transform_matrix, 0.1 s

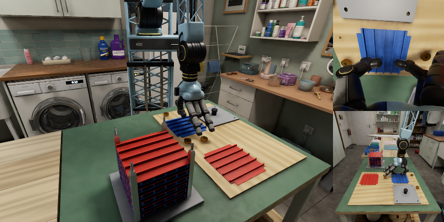R 557 159 47, 1 0 -100, 92 39 1, 31, tips 0 -28 158, 30 123 159, 0 26 160, -30 125 157. Base. Camera 1213 17 413, -89 7 -44, 7 100 1
matrix: -0.389 0.921 0.013 0.557 0.921 0.389 0.003 0.159 -0.002 0.013 -1.000 0.047; gripper: 0.031; thumb: 0.000 -0.028 0.158; index: 0.030 0.123 0.159; middle: 0.000 0.026 0.160; ring: -0.030 0.125 0.157
base: 0.000 0.000 0.000

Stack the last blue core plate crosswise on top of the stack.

matrix: -0.389 0.921 0.013 0.557 0.921 0.389 0.003 0.159 -0.002 0.013 -1.000 0.039; thumb: 0.000 -0.029 0.158; index: 0.030 0.125 0.156; middle: 0.000 0.025 0.160
